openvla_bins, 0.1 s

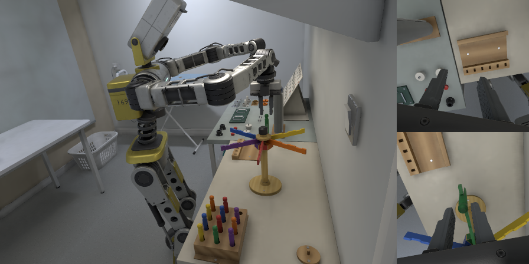R 270 -82 1004, 13 91 40, 94 1 -35, 25. L 285 -190 1195, 14 91 40, -67 38 -63, 45. Base. Camera 628, -13 -91 -40

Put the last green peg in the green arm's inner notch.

122 129 118 128 131 129 58 128 128 128 128 128 128 103 128 128 128
